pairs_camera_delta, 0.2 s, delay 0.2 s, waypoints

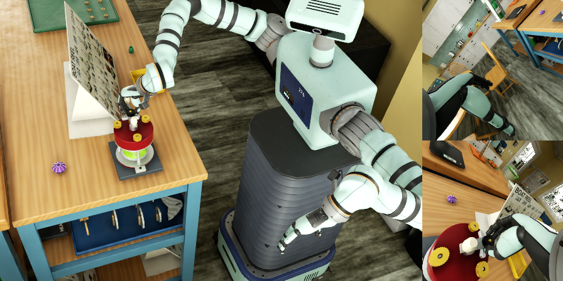R -241 -87 1433, -8 68 72, -86 -41 30, 18, tips 9 26 103, 21 56 105, 5 57 105. L 205 231 1098, -7 68 73, 92 -24 32, 81, tips 13 10 103, 18 -89 104, 3 -90 105. Base. Camera 1188, 8 -68 -73

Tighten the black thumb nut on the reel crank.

R: position x=+2 y=-1 z=+1 rotation rx=+2.7 ry=-24.1 rz=-25.6 grip=+6 thumb thumb_x=+3 thumb_y=-3 thumb_z=+0 index index_x=+0 index_y=+3 index_z=+0 middle middle_x=+0 middle_y=+3 middle_z=+0 | L: position x=+0 y=-2 z=+0 | base forward=+0 left=+0 turn_left=+0.0
